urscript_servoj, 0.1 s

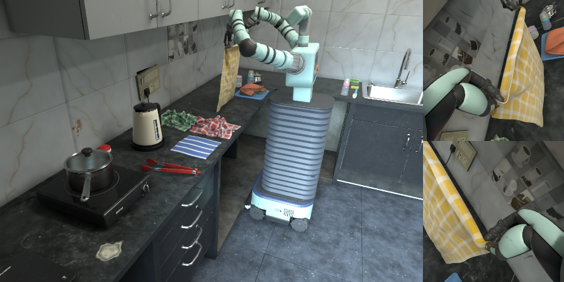R joints 114 68 -68 112 123 -99 88, 447 -113 1267, -1 -1 -100, 96 27 -1, 0, tips 10 36 102, 18 46 105, 4 49 104. L joints 97 74 -51 106 133 -95 45, 453 162 1267, -1 1 -100, -72 69 1, 0, tips 8 -41 101, 19 -39 102, 3 -49 105. Torso joints 288. Base. Camera -186 2037 1597, 33 -83 -45, -93 -38 2
servoj([1.9919, 1.1824, -1.1840, 1.9519, 2.1443, -1.7267, 1.5360]) # right
rq_move(255) # right
set_thumb([0.010, 0.036, 0.102]) # right
set_index([0.018, 0.046, 0.105]) # right
set_middle([0.004, 0.049, 0.104]) # right
servoj([1.6900, 1.2843, -0.8893, 1.8445, 2.3219, -1.6559, 0.7879]) # left
rq_move(255) # left
set_thumb([0.008, -0.041, 0.101]) # left
set_index([0.019, -0.039, 0.102]) # left
set_middle([0.003, -0.049, 0.105]) # left
set_torso([0.288])
set_base([0.000, 0.000, 0.0000])

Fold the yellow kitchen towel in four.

servoj([2.0444, 1.1847, -1.1864, 1.9190, 2.2405, -1.7750, 1.5326]) # right
set_thumb([0.016, 0.060, 0.090]) # right
set_index([0.016, 0.029, 0.096]) # right
set_middle([0.004, 0.041, 0.101]) # right
servoj([1.7579, 1.2866, -0.9104, 1.8277, 2.3894, -1.7227, 0.8390]) # left
set_thumb([0.016, -0.062, 0.089]) # left
set_index([0.016, -0.031, 0.097]) # left
set_middle([0.004, -0.039, 0.100]) # left
set_base([0.000, 0.000, 0.0001])
